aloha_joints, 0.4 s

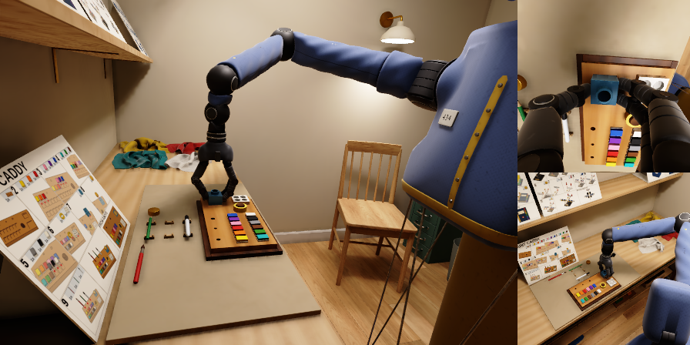R joints 108 43 -121 107 -68 8 -36, 738 -280 869, -1 1 -100, -99 -14 0, 38, tips 0 -30 176, 15 30 178, -15 30 178. Torso joints 658. Base. Camera 740 646 1237, -15 -94 -30, -99 13 8
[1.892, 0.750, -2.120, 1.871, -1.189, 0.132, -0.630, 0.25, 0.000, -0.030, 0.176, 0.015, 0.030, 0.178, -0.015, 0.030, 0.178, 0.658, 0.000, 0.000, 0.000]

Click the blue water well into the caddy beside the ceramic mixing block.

[1.887, 0.750, -2.121, 1.869, -1.185, 0.128, -0.632, 0.15, 0.000, -0.003, 0.166, 0.015, 0.009, 0.171, -0.015, 0.008, 0.170, 0.658, 0.000, 0.000, 0.001]
